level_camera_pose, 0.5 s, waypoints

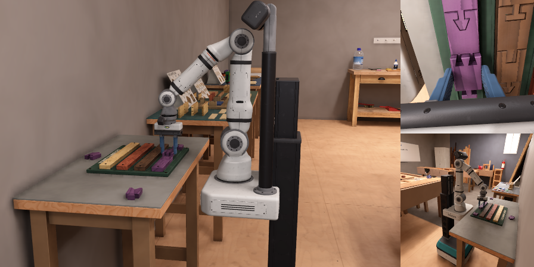R -132 455 1790, 1 100 1, -99 0 17, 43. Base. Camera 505, 0 21 98, 100 0 0
R467614697501600501401500517043 B500500500

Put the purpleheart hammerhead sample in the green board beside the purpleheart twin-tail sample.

R467617697500600501401500517034
